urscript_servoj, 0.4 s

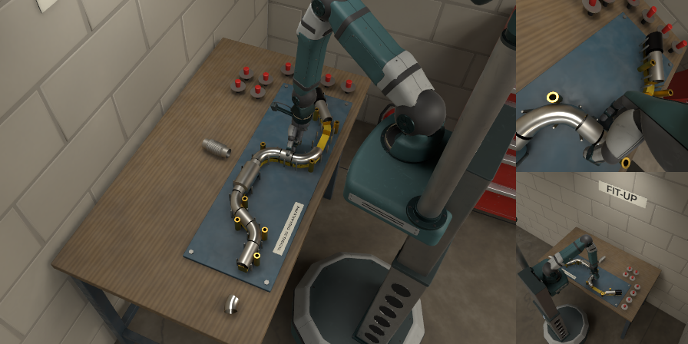R joints 14 59 118 3 65, 423 -55 920, -11 59 -80, 14 -79 -60, 36, tips 15 12 124, 15 82 125, 6 44 74. Torso joints 880. Base. Camera -69 853 2162, 34 -49 -80, -82 -57 0
servoj([0.2508, 1.0264, 2.0633, 0.0509, 1.1385])
rq_move(160)
set_thumb([0.015, 0.012, 0.124])
set_index([0.015, 0.082, 0.125])
set_middle([0.006, 0.044, 0.074])
set_torso([0.880])
set_base([0.000, 0.000, 0.0000])

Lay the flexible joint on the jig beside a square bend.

servoj([0.1993, 0.9028, 2.0499, 0.1891, 1.1894])
rq_move(158)
set_thumb([0.015, 0.011, 0.124])
set_base([0.000, 0.000, -0.0002])
